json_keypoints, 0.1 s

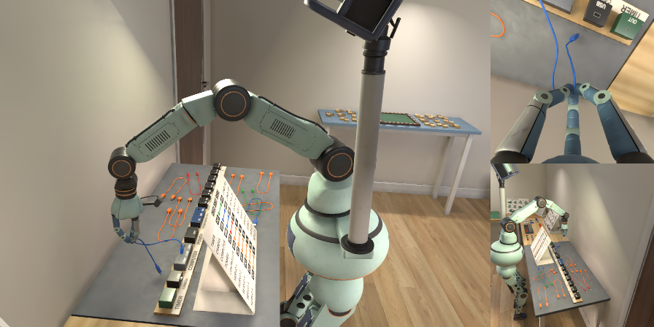R 592 173 164, 0 0 -100, 19 98 0, 0, tips 0 -5 148, 6 5 148, -5 5 148. Base. Camera 191 1072 843, 6 -91 -41, -100 -8 4
{"arm": {"points": [591.6, 173.2, 284.0, 589.6, 163.4, 164.0, 593.4, 183.0, 164.0], "thumb": [0.0, -4.8, 147.9], "index": [5.8, 4.6, 147.7], "middle": [-5.3, 4.9, 148.3]}, "base": [0.0, 0.0, 0.000]}

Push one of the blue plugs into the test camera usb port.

{"arm": {"points": [592.5, 186.2, 296.0, 589.7, 176.6, 176.0, 595.0, 195.8, 176.0], "thumb": [0.0, 5.7, 142.6], "index": [-4.8, -2.7, 141.0], "middle": [7.1, -3.5, 140.4]}}
